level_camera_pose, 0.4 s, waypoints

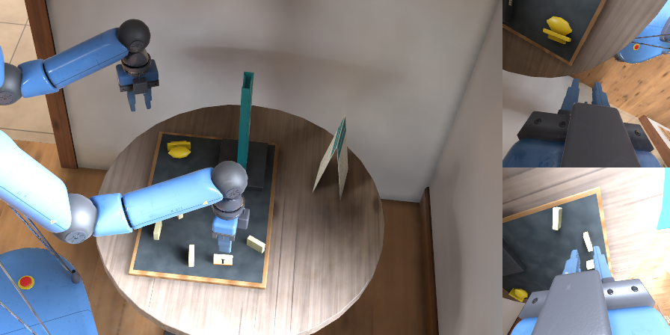R 20 1473 974, 0 100 0, -17 0 -99, 28. L -206 1439 1355, 0 100 -1, -96 0 -27, 28. Base. Camera 1577, 4 78 63, 100 -5 0
R505868493500600500483500401028 L449860589500600499404500473028 B500500500

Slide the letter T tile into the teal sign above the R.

R504883493500600500495500400028
